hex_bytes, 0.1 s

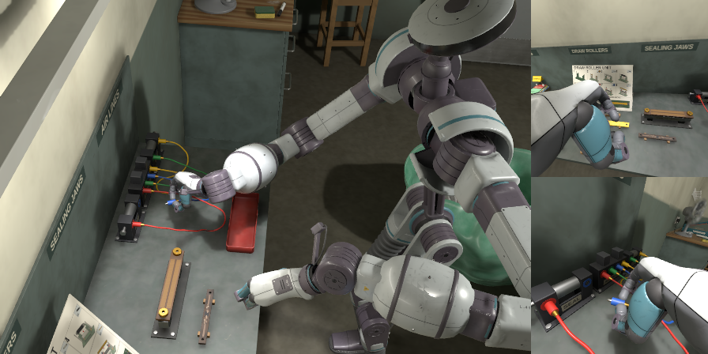R -220 1384 1337, -42 91 -2, -33 -13 93, 0, tips 25 45 132, 27 72 135, 9 56 79. L 52 1128 810, -16 90 40, 93 0 36, 11, tips 24 -36 133, 26 -80 135, 9 -55 93. Base. Camera 1464, 4 68 73, 100 -5 0

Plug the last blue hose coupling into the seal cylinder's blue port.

86584282E7657C08FAFFF800800800800800800800800800800800800800800800E6D800800800800800800800800800800800800
